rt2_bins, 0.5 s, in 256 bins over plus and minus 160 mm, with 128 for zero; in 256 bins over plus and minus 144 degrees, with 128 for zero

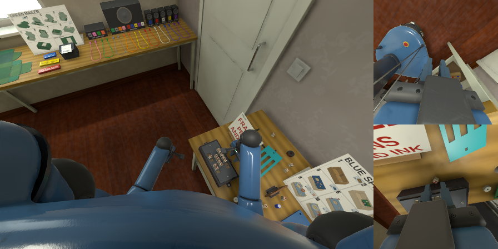R 384 -192 836, 0 0 -100, -85 -52 0, 25. L 356 167 698, 0 0 -100, 93 -36 0, 20. Base. Camera 97 12 1586, 50 9 -86, 17 -98 0

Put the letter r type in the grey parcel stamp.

0 127 128 118 128 128 131 187 128 128 128 128 128 128 200 128 128 128
